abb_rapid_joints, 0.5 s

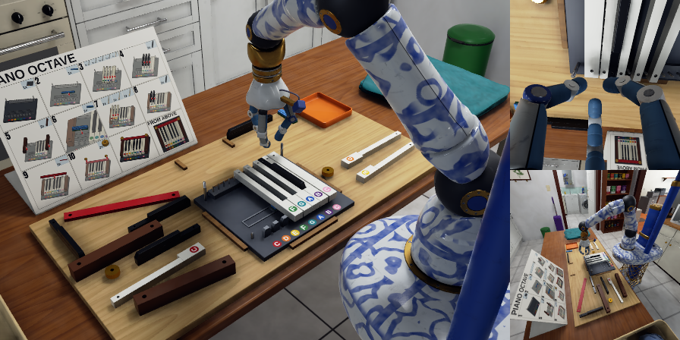R joints -40 34 -49 102 27 56 -82, 518 18 108, 1 -4 -100, 45 89 -3, 23, tips 0 -20 147, 17 10 146, -17 10 146. Torso joints 477. Base. Camera -248 689 765, 62 -51 -59, -64 -76 -2
MoveAbsJ [-40.3,33.7,-49.1,102.1,27.2,56.4,-81.9], vmax, fine, tool0;
g_MoveTo 23.1;
Set_thumb [0.0,-19.7,146.7];
Set_index [16.7,10.0,146.3];
Set_middle [-16.9,9.7,146.4];
Set_torso [477.1];
Set_base [0.0,0.0,0.0];

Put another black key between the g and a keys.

MoveAbsJ [-23.4,53.5,-50.2,69.9,39.4,73.4,-45.4], vmax, fine, tool0;
g_MoveTo 23.3;
Set_thumb [0.0,-19.8,146.7];
Set_index [16.8,10.1,146.3];
Set_middle [-17.1,9.7,146.3];
Set_base [0.0,-0.2,0.0];
